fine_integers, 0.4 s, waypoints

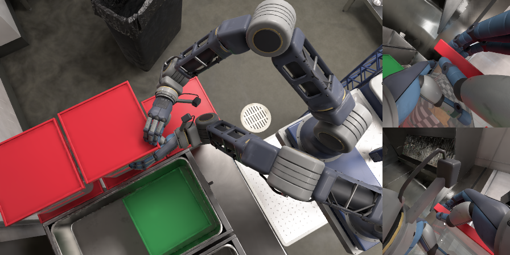R 675 -340 354, 65 64 -41, 29 29 91, 10, tips 14 29 104, 13 52 104, 3 51 104, -11 49 102. L 727 -374 298, 71 -71 0, -71 -71 0, 81, tips 15 26 94, 18 -104 95, 4 -104 96, -10 -102 95. Camera 678 -129 1234, -12 -22 -97, -88 47 0
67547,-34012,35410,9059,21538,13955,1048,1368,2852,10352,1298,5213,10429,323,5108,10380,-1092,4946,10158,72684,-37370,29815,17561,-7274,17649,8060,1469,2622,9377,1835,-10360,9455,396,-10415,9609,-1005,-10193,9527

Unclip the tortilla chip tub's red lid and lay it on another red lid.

66947,-33304,36499,8945,21568,14033,0,1730,6222,8460,1700,3393,9628,393,4253,10036,-995,4529,10049,73329,-37937,29047,17562,-7290,17613,8060,1126,2032,9722,1753,-10091,9629,326,-10231,9710,-1017,-10084,9631
